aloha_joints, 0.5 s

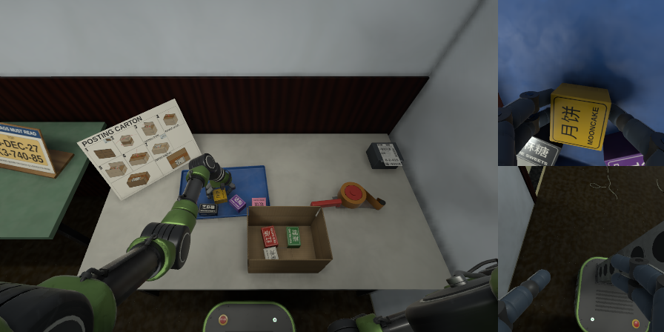R joints -106 -58 125 30 -100 -13, -36 -286 115, -59 2 -81, -19 97 15, 67, tips 0 -43 145, 12 41 146, -12 41 147. L joints -6 25 50 33 -67 99, 604 129 29, -3 13 -99, 24 -96 -14, 52, tips 0 34 145, 12 -35 147, -12 -35 147. Torso joints 724. Base. Head 0 55. Camera 106 -2 959, 57 0 -82, 0 -100 0
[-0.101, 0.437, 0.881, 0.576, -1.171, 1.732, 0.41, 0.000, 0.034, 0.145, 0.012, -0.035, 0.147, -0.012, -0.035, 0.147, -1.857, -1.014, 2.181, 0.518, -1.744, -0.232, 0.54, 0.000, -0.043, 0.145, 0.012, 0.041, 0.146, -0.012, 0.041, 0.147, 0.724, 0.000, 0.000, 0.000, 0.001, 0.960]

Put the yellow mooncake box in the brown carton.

[-0.113, 0.386, 1.129, 0.541, -1.352, 1.853, 0.29, 0.000, 0.024, 0.143, 0.012, -0.026, 0.146, -0.012, -0.026, 0.146, -1.851, -1.014, 2.181, 0.515, -1.747, -0.238, 0.54, 0.000, -0.043, 0.145, 0.012, 0.042, 0.146, -0.012, 0.042, 0.147, 0.724, 0.000, 0.000, 0.000, 0.003, 0.960]
